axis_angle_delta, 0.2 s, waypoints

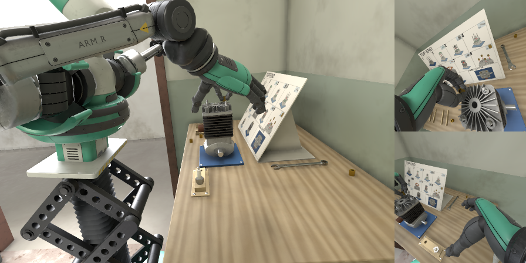R 420 -207 250, -8 57 -82, 99 15 0, 96, tips 15 -17 120, 21 111 121, 4 111 122, -13 112 119, -28 109 99. L 450 125 212, 0 0 -100, -92 -39 0, 5, tips 15 -37 124, 23 -57 124, 6 -59 125, -10 -40 64, -21 -40 58. Base. Camera 373 -680 347, -3 95 -30, 100 1 -9

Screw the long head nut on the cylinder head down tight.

right position: -0.1 0.1 0.0; rotation: -0.93 -0.35 -0.11 0.1; thumb: 0.0 0.0 0.0; index: 0.0 0.1 -0.1; middle: 0.0 -0.1 0.1; little: 0.0 0.0 0.1
left position: 0.0 0.1 0.1; rotation: 0.01 0.01 -1.00 50.7; gripper: 0.0; thumb: 0.1 -2.3 -1.0; index: -0.2 1.0 -0.4; middle: 0.0 1.3 -0.6; ring: 0.0 0.0 -0.4; little: 0.0 0.0 -0.3
base: 0.0 0.0 0.0
